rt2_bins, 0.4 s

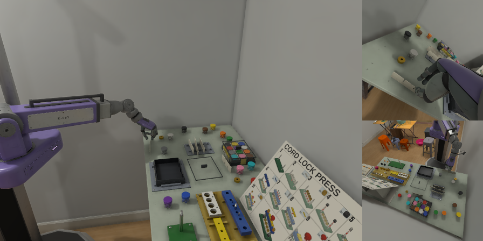R 500 428 865, 0 0 -100, 97 24 0, 14, tips 15 33 122, 24 62 123, 6 62 123, -9 31 78, -18 32 70. Base. Camera 823 -731 1539, -11 90 -43, 99 13 1

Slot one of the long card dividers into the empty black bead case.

0 128 128 105 128 128 128 217 128 128 128 128 128 128 128 128 128 128 128 128 128 128 128 128 128 128
